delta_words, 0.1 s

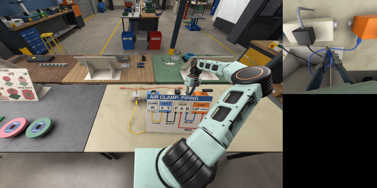R 377 604 475, -3 92 -39, 98 11 18, 15. Base. Head 0 49. Camera 728, 0 75 66, 100 0 0

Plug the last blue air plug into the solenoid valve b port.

R left 16 down 7 near 5 tipaway 2 cw 10 close 15 B500500500 E500500
